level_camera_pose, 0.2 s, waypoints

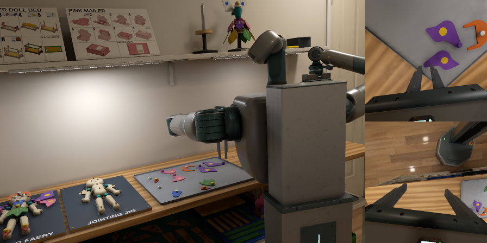R 649 245 1493, 0 100 0, -98 0 -19, 128. L 192 526 1677, 0 100 0, -97 0 25, 26. Base. Camera 1356, -1 18 98, 100 8 0
R662561623500600500402500481128 L548632669500600500403500525026 B500500500

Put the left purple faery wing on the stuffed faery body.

L548634669
